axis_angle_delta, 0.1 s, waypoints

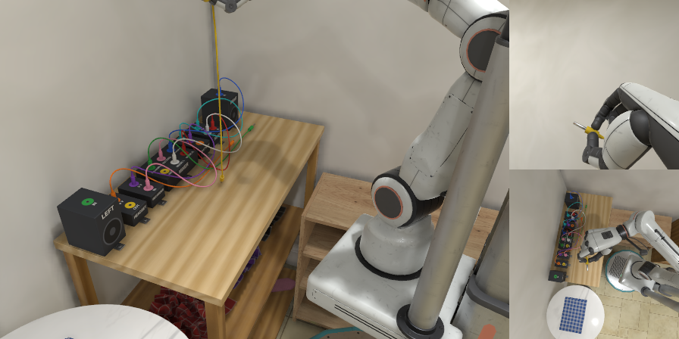R 493 134 1446, 28 66 -70, 68 37 63, 0, tips 26 52 154, 26 79 157, 9 64 88, -15 61 80, -31 59 72. Base. Camera -112 773 1620, 50 -67 -55, -80 -60 1

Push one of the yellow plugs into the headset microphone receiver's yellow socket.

position: 0.0 -0.1 0.4; rotation: 0.48 0.00 0.88 0.1; thumb: 0.2 1.0 -0.5; index: 0.2 -0.9 -0.4; middle: 0.0 0.0 0.0; ring: 0.0 0.0 0.0; little: 0.1 0.0 0.0
base: 0.0 0.0 0.0
